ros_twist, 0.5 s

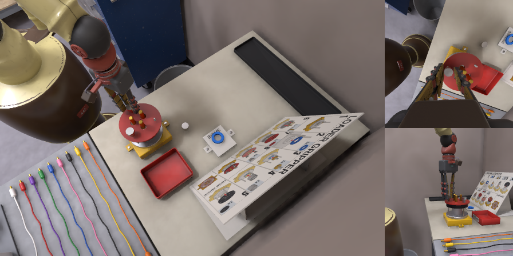R 481 34 151, 1 -1 -100, 100 -1 1, 29. Base. Camera 851 -189 784, -23 35 -91, 89 45 -5

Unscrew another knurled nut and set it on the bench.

twist: {linear: {x: -0.001, y: 0.001, z: 0.000}, angular: {x: 0.01, y: -0.01, z: -2.09}}
gripper: {position: 0.029}
cmd_vel: {linear: {x: 0.000, y: 0.000}, angular: {z: 0.000}}
